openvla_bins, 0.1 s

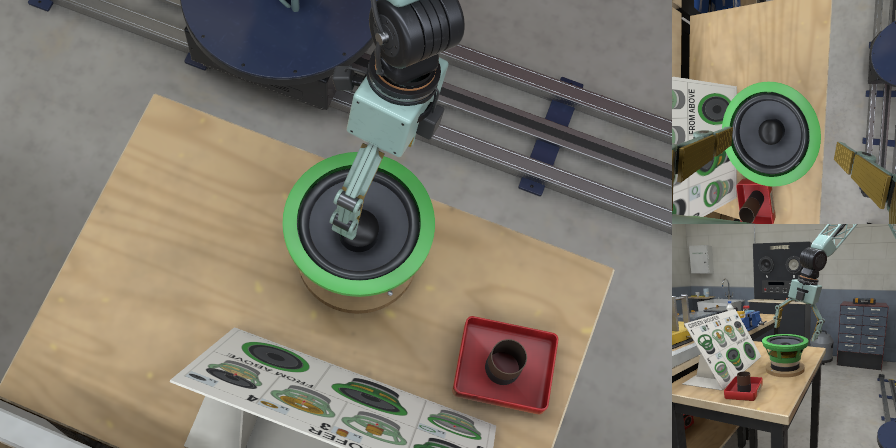R 54 -55 1597, -12 53 84, 46 -72 52, 176. Camera 1661, 0 -35 -94

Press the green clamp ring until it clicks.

125 136 128 137 133 126 255
